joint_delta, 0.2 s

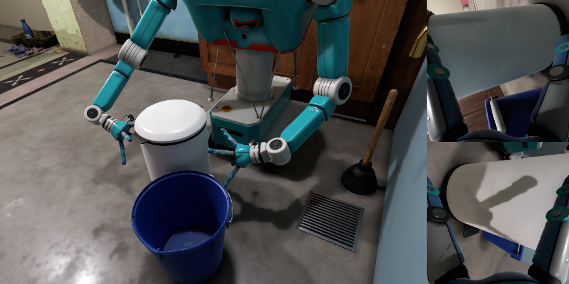R joints 55 33 -21 33 105 -87 -80, 507 -254 217, -16 87 -46, 63 45 63, 126, tips 0 -105 99, 104 0 100, 0 104 100, -104 0 100. L joints 28 18 -18 77 98 -50 -65, 459 70 225, 26 -92 -31, -62 9 -78, 126, tips 0 99 105, 104 0 100, 0 -102 103, -104 0 101. Torso joints 8. Camera 1060 454 871, -65 -43 -62, -51 86 -7

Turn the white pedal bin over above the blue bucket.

Rt500500500i502500498m500501498r499500499 L538472510410553445470500t500505494i502500498m500497496r498500498
